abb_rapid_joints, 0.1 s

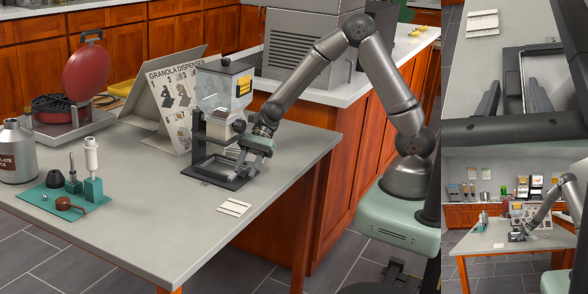R joints -10 29 8 118 70 44 48, 470 285 30, 0 73 -69, 100 0 1, 41. Torso joints 375. Base. Camera -173 1479 709, 48 -78 -41, -84 -54 4
MoveAbsJ [-9.5,28.8,7.7,117.7,70.3,43.9,47.7], vmax, fine, tool0;
g_MoveTo 41.2;
Set_torso [375.2];
Set_base [0.0,0.0,0.0];

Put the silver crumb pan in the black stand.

MoveAbsJ [-9.0,27.3,7.1,118.2,69.0,44.7,48.4], vmax, fine, tool0;
Set_base [0.0,0.1,0.0];
